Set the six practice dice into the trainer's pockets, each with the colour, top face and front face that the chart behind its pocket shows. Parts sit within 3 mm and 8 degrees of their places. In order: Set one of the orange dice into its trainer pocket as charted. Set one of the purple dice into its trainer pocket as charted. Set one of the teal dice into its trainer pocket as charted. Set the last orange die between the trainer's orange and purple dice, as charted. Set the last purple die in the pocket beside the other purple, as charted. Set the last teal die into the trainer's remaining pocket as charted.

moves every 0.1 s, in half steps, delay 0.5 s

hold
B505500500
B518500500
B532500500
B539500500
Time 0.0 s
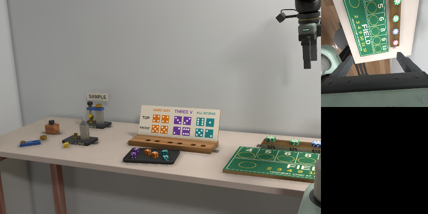C514 R614554598509600503546494589110e604485506

B533500500
B517500500
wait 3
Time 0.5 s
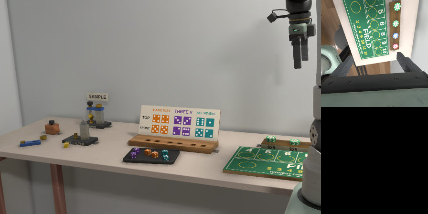C514 R606554602509600503546494589110e597485509

hold
hold
hold
R485510505503502501489
R469520508504502505479
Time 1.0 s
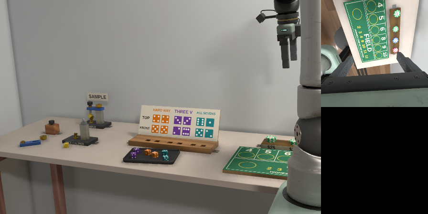C514 R600554604509600503546494589110e589485513

R449532513504504507500
R434542518507506508489
R419552523510506511500
R411556525511506513489
R407558525511508513500
R407560525511508513490
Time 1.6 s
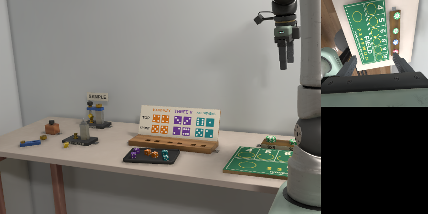C514 R597556605507600504547493588089e589485513

R407558525511506515500
R408558527511508515489
R408558527511508513500
R407558525509506514490
R407558525509506516500
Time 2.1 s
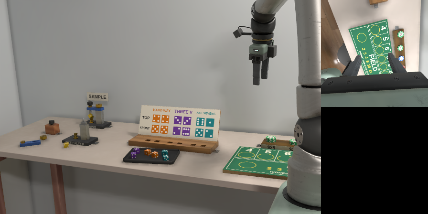C514 R574570611497599512553491584067e586485518

R408558527511508515489
R406560527511508515500
R406560527509508516500
R410558526509506516500
R407558525509506516500
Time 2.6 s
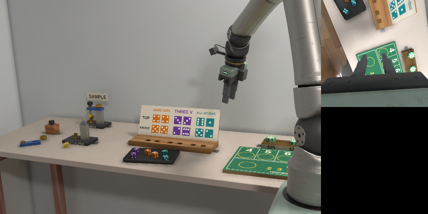C514 R549587618486597522560491580036e581488528

R408558527509506516500
R408558527509506516500
R410560526509506516500
R411560525509506514500
R422556524506506513500
